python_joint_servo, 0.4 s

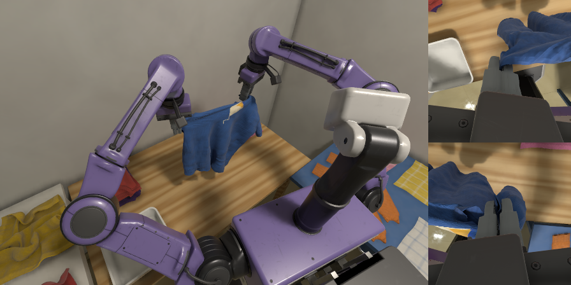R joints 152 13 52 70 4 -109 47, 506 -67 422, 15 10 -98, 49 -87 -2, 7. L joints 143 48 80 95 -4 -138 92, 432 213 422, 16 -4 -99, -19 -98 0, 3. Torso joints 642. Base. Camera -46 290 865, 63 -27 -73, -38 -92 1
right.servo_j([2.658, 0.231, 0.912, 1.224, 0.070, -1.907, 0.819])
right.gripper.move(0.007)
left.servo_j([2.503, 0.838, 1.389, 1.662, -0.078, -2.406, 1.605])
left.gripper.move(0.003)
torso.move(0.642)
base.move(0.000, 0.000, 0.000)

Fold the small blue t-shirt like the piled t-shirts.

right.servo_j([2.655, 0.233, 0.908, 1.222, 0.062, -1.916, 0.810])
right.gripper.move(0.005)
left.servo_j([2.505, 0.839, 1.383, 1.660, -0.081, -2.411, 1.612])
left.gripper.move(0.000)
base.move(0.001, 0.000, 0.003)
